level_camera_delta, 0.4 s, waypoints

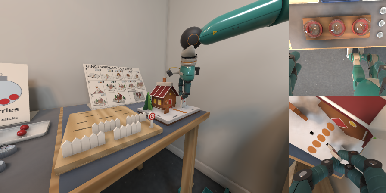R 189 76 458, 11 92 39, 9 -40 91, 0, tips 0 -4 144, 12 8 146, -12 0 143. L -416 -126 -57, 0 100 0, 83 0 56, 126, tips 0 75 145, 12 -74 147, -12 -74 147. Base. Head -34 10. Camera 171, 0 18 98, 100 0 0

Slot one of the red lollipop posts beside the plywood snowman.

R500502500t500520488i500472483m500487492 L500500500 B500500500 E499501
